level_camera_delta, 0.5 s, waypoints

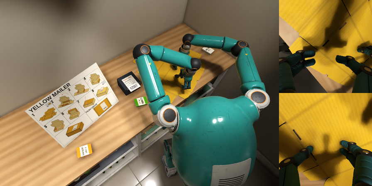R 303 957 850, -1 100 0, -85 -1 -53, 71, tips 0 -42 145, 12 47 147, -12 46 147. L 287 923 666, -3 98 20, -17 -21 96, 47, tips 0 33 130, 12 -31 130, -12 -31 130. Base. Camera 976, 0 85 53, 100 0 0

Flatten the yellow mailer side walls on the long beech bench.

R522508499500537498486t500504499i500491499m500494499 L500500501500500500501t500500500i500500500m500500500 B500500500
